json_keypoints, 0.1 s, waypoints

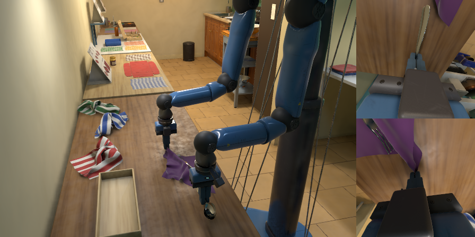R 462 -142 831, 0 0 -100, 100 0 0, 2. L 405 292 857, 0 -1 -100, -100 -2 0, 6. Base. Camera 647 1065 1540, -18 -89 -42, -98 21 -2
{"right": {"points": [461.1, -142.3, 951.0, 450.6, -142.3, 831.0, 472.7, -142.3, 831.1]}, "left": {"points": [404.7, 292.5, 977.3, 391.8, 291.3, 857.3, 417.8, 291.9, 857.3]}, "base": [0.0, 0.0, 0.000]}

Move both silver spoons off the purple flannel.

{"right": {"points": [461.1, -142.3, 951.1, 450.1, -142.3, 831.0, 473.1, -142.4, 831.1]}, "left": {"points": [410.6, 325.3, 966.9, 398.7, 325.5, 846.8, 423.3, 325.7, 846.9]}, "base": [0.6, 0.1, 0.000]}
